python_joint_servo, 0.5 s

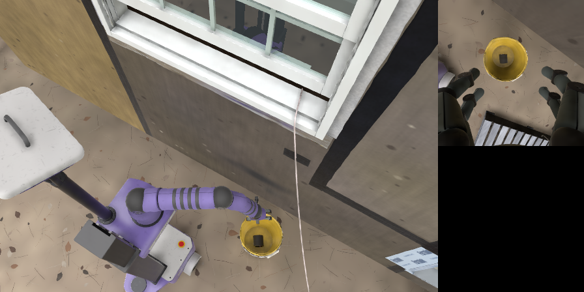R joints 61 74 4 84 16 13 -17, 385 -465 660, 19 -8 -98, 51 -84 17, 95, tips 18 -56 147, 18 55 147, -18 55 147, -18 -55 147. Torso joints 584. Camera -104 -567 2676, 34 24 -91, 52 -86 -3
arm.servo_j([1.057, 1.296, 0.064, 1.465, 0.287, 0.220, -0.304])
arm.gripper.move(0.095)
arm.move_thumb(0.018, -0.056, 0.147)
arm.move_index(0.018, 0.055, 0.147)
arm.move_middle(-0.018, 0.055, 0.147)
arm.move_ring(-0.018, -0.055, 0.147)
torso.move(0.584)

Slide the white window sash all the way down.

arm.servo_j([1.257, 0.902, 0.290, 1.827, 0.321, 0.271, -0.360])
arm.move_index(0.018, 0.056, 0.147)
arm.move_middle(-0.018, 0.056, 0.147)
